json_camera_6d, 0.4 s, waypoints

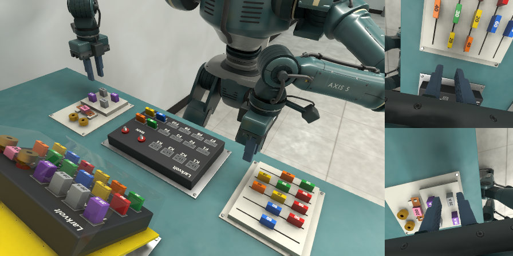R -323 -178 808, -7 78 62, 54 -49 68, 28. L 134 55 553, -7 79 61, -54 48 -69, 22. Base. Camera 1265, 7 -79 -61
{"right": {"position": [-0.323, -0.178, 0.808], "rotation": [-0.839, -0.380, 0.390, 0.541, -0.493, 0.682], "gripper": 0.028}, "left": {"position": [0.134, 0.055, 0.553], "rotation": [0.838, 0.381, -0.391, -0.541, 0.485, -0.687], "gripper": 0.022}, "base": [0.000, 0.000, 0.000]}

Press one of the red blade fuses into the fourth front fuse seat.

{"right": {"position": [-0.323, -0.178, 0.808], "rotation": [-0.839, -0.381, 0.390, 0.541, -0.492, 0.682], "gripper": 0.028}, "left": {"position": [0.246, 0.112, 0.514], "rotation": [0.838, 0.378, -0.393, -0.541, 0.487, -0.686], "gripper": 0.022}, "base": [0.000, 0.000, 0.000]}
